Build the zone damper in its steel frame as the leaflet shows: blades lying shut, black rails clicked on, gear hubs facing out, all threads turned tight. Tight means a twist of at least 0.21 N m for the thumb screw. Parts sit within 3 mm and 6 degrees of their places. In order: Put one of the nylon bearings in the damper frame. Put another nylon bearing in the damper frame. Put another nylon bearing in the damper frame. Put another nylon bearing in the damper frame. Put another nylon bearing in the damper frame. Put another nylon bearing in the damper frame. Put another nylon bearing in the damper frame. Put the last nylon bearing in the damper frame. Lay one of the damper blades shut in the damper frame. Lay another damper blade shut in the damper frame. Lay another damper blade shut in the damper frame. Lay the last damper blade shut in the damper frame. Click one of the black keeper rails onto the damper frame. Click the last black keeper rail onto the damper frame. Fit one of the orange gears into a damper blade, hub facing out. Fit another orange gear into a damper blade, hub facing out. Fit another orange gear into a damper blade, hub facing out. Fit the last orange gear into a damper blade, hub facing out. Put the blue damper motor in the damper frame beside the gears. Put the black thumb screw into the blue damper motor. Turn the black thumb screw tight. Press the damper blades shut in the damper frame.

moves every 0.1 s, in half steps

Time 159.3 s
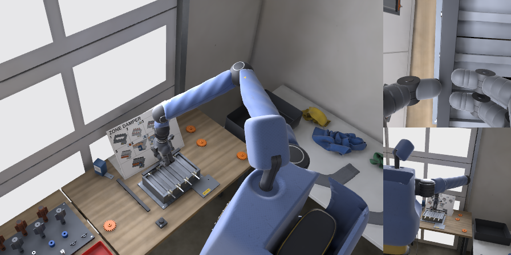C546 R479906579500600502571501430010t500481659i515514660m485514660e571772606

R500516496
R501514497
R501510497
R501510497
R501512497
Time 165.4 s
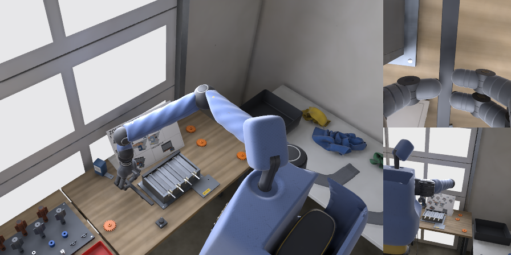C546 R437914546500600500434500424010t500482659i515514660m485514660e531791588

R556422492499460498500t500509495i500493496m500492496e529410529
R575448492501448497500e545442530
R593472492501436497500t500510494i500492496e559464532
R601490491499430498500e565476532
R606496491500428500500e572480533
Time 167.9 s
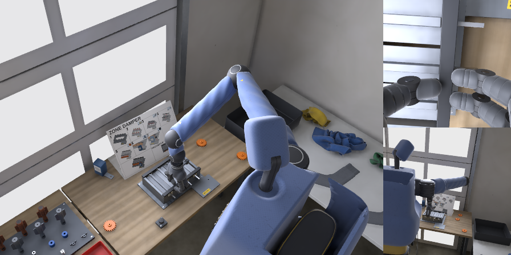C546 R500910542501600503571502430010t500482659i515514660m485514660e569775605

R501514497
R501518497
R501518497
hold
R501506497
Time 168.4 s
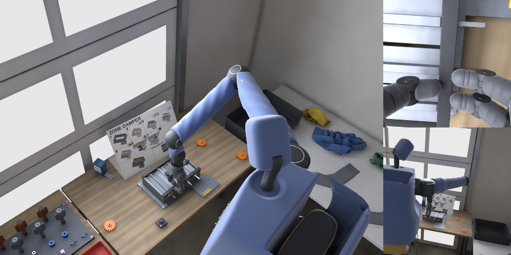C546 R500910542500600503571502430011t500481658i515514659m485514659e569776605

R501498497
R501492497
R501490497
hold
Rt500511494i500491495m500490496
hold
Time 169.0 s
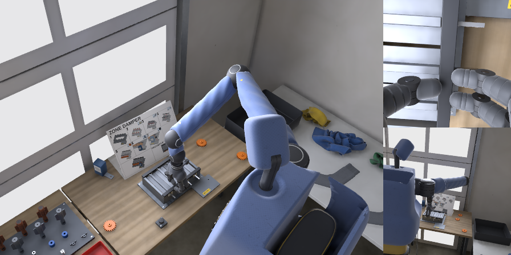C546 R500910542501600503571502430010t500482660i515514661m485514661e569775605

R501492497
Rt500508495i500493496m500493496
R501492497t500503498i500498499m500498499
R501490497t500499500i500501500m500501500
R501488497t500498500i500503500m500503500
R502486499t500496500i500504500m500504500
R503472507500508500500t500495500i500507500m500507500
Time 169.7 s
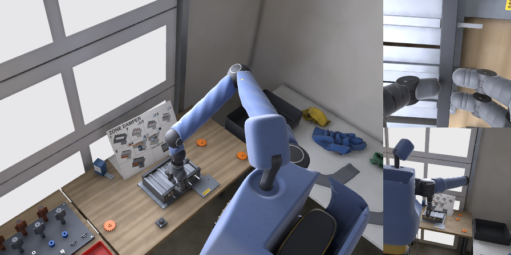C546 R500908542501600503571502430014t500480660i515516661m485516661e569774605

R507458521500520500500t500497499m500505499
R518464544500538500500t500499499i500503500
R528482566498554501500e582486515
R533492582499566503500
R535496590501572502500
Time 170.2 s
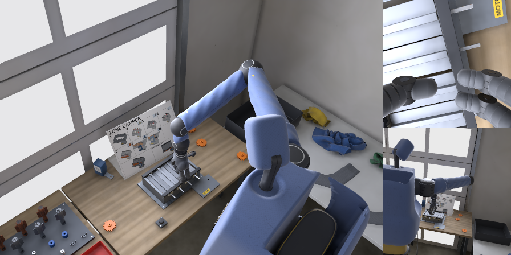C546 R505902555500600502540502408022t500477659i515521661m485521660e585770608

R537498589500574500500t500501500
R534498588501574502500e586502504
R534496588501574502500e580502501
R535496590501574502500e574500499
R537500589500574500500
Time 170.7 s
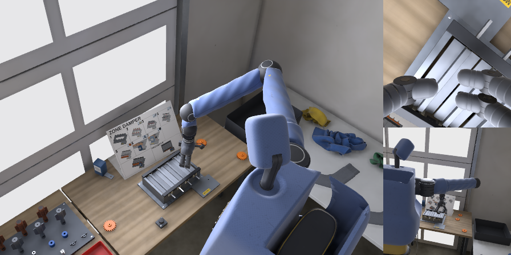C546 R514902579500600501473501404021t500478659i515521661m485521660e606770609

R536502587500574500500
R534510588501574502500
R534516588501574502500e550514494
R536520587500572500500e540510495
R536518587502572499500e535512495
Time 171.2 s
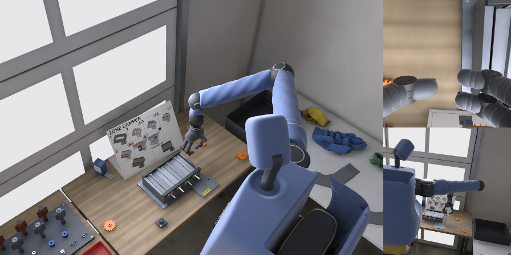C546 R523905603501600500419500441021t500478659i515521661m485521660e620773608

R533520586503574501500e531518495
R532520584503574501500e524516495
R535520585501574502500e518518496
R532518584501572502500e512518497
R533524577500566500500e505520497
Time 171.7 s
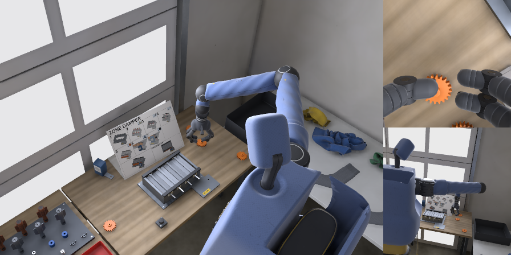C546 R531912626500600499400500505021t500478659i515521661m485521660e626776607

R527524569503558501500e502520499
R520526548503542501500
R510522526503524501500
R505510506
R502502499
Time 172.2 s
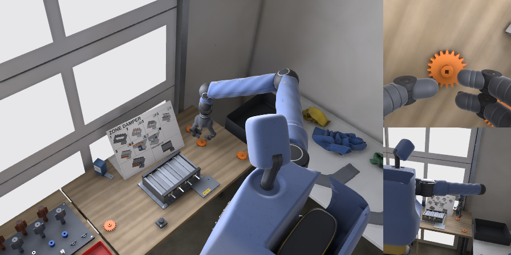C546 R535918638500600499407500537021t500478659i515521661m485521660e626780606

R500496496500500500500
hold
hold
R501510497
R502522499
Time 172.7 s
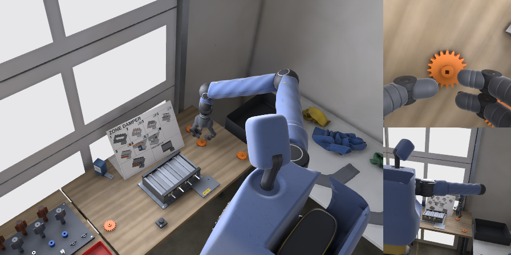C546 R535919638500600499407500537021t500478659i515521661m485521660e626780606

R502528499
R500526500
R501524497
R501522497
R501512497
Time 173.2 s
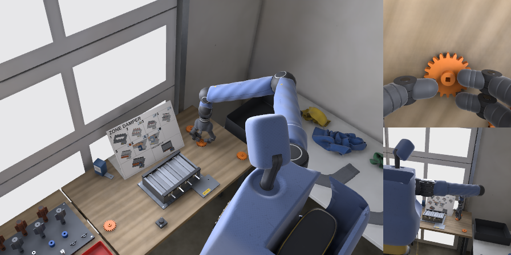C546 R536927638500600499407501537021t500478659i515521661m485521660e623784606

hold
hold
Rt500504500i500495500m500496500
Rt500505500i500494500m500495500
Rm500495500
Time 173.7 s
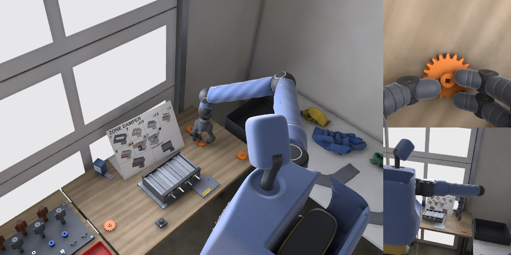C546 R536927638500600499407500537013t500482659i515517661m485517660e623784606

Rt500504500i500496500m500495500
Rt500500499
Ri500498499m500500499
Rt500501498i500497498m500500499
hold
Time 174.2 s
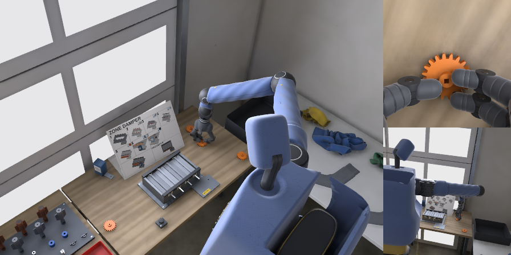C546 R536927638500600499407500537009t500482658i515514660m485514659e623784606

Rt500504498i500496498m500498499
R500494496m500497499
R500492496
R499486498
R499480498
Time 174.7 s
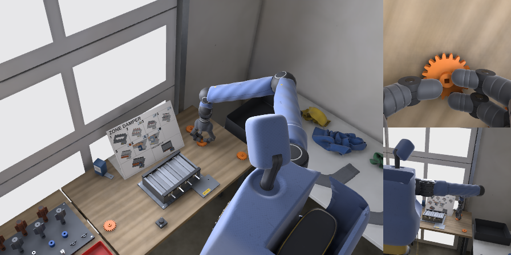C546 R536926638500600499407500537008t500483658i515514660m485512658e624784606

R499480498i500495498
R500482496
hold
hold
hold
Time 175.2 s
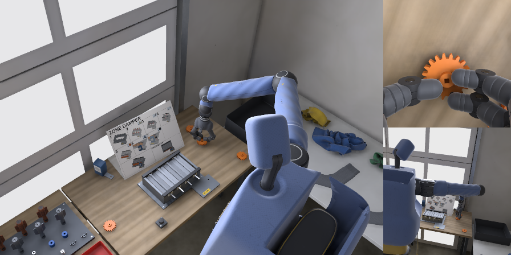C546 R536924638500600499407500537008t500483658i515514660m485512658e625783606

R495482469499506516500e549492491
R488468441498514534500e598492479
R492460425496518544500e628494467
R488458422494518545500e617498463
R485460421492518545500e611500460
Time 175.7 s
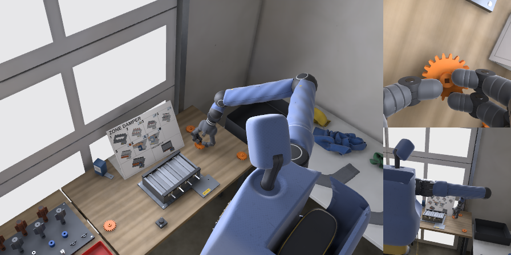C546 R532916622471596498416475548007t500483658i515514661m485512658e647781601

R482458422492518545500
R483460420490520544500
R484458417490522544500
R485458415490522544500
R483456411490524544500
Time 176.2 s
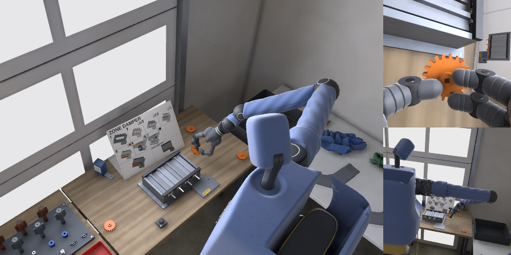C546 R527907604441581499437455563007t500483658i515514661m485512658e670779591

R481454407487526543500
R480456408486528542500
R478458404485530540500
R479464402486532537500
R478474400485532535500
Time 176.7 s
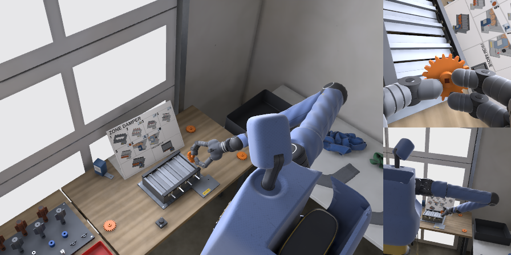C546 R520895578418556511477449583007t500483658i515514661m485512658e678780586

R477486398485532534500e462554518
R476494401485534534500e436576528
R476498405486534531500e421600525
R479500406487534528500e415624515
R479502411488532527500
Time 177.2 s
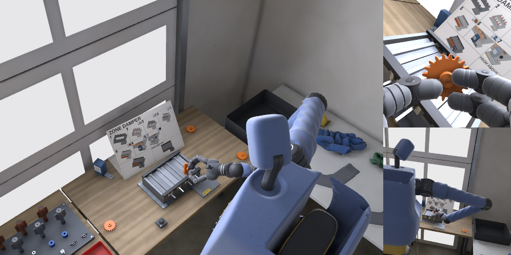C546 R514894555412537529513460591007t500483658i515514661m485512658e662801591

R480502414488532527500
R483502420488530526500
R487500433490526522500
R492500453494520516500
R493502466497516512500
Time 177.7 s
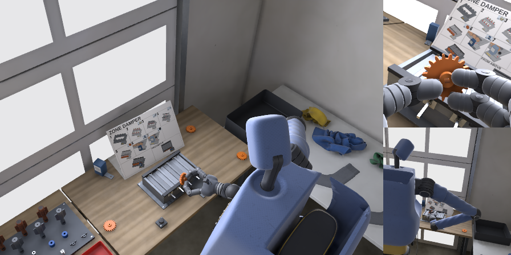C546 R511894541414526543536473589007t500483658i515514661m485512658e644835584

R492502468499514512500e481572465
R492502468497512512500e503572450
R492504468497512512500e524572438
R494510468497512512500e532576426
R495514469496514515500e530576422
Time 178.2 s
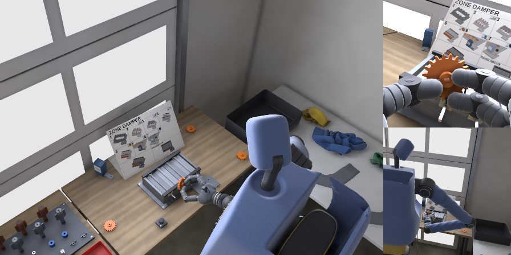C546 R509896533417519552549481585007t500483658i515514661m485512658e645855570

R495518469496514515500e527572421
R494524468495514518500e523572412
R491534462495516522500e522580395
R490544460494518525500e516586378
R491550456494520529500e509586368
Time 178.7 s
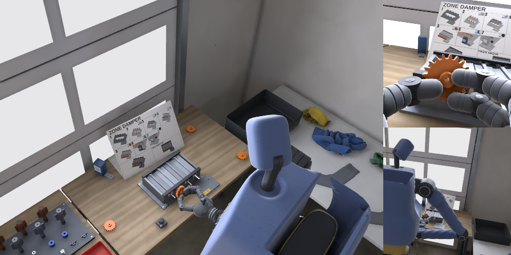C546 R506904525423507563563497577007t500483658i515514661m485512658e650876544

R490550459495518531500e505578368
R485548467497514528500e501562383
R483544482498510521500e500544405
R482534499499506512500e506526431
R485522507e510512456
